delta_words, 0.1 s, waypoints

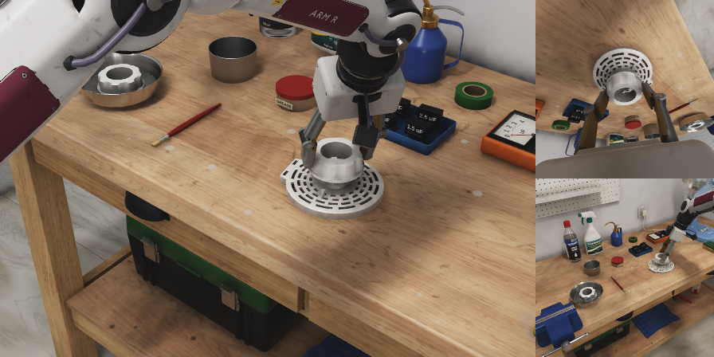R 95 615 893, -9 92 39, -97 0 -23, 73. Camera 685, 0 60 80, 100 0 0

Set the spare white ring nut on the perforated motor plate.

R down 9 tipaway 0 close 10
